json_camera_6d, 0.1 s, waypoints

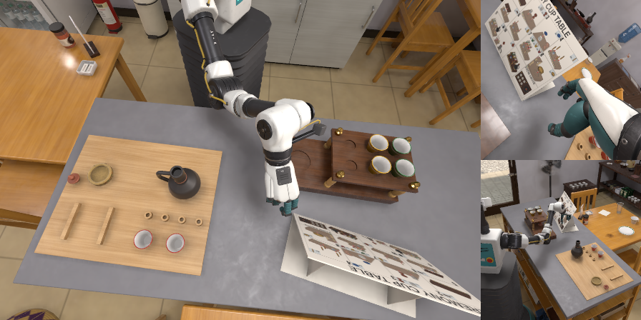R 112 93 607, -2 40 91, 25 89 -39, 65, tips 15 7 124, 24 87 126, 6 87 125, -10 40 66, -21 39 60. Base. Camera 791, 3 -40 -91
{"arm": {"position": [0.112, 0.093, 0.607], "rotation": [0.969, -0.217, 0.121, 0.248, 0.888, -0.386], "gripper": 0.065, "thumb": [0.015, 0.007, 0.124], "index": [0.024, 0.087, 0.126], "middle": [0.006, 0.087, 0.125], "ring": [-0.010, 0.040, 0.066], "little": [-0.021, 0.039, 0.060]}, "base": [0.000, 0.000, 0.000]}

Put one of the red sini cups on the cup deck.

{"arm": {"position": [0.112, 0.093, 0.607], "rotation": [0.967, -0.223, 0.124, 0.254, 0.887, -0.386], "gripper": 0.065, "thumb": [0.015, 0.007, 0.124], "index": [0.024, 0.086, 0.126], "middle": [0.006, 0.087, 0.125], "ring": [-0.010, 0.040, 0.066], "little": [-0.021, 0.039, 0.059]}, "base": [-0.012, -0.008, 0.000]}
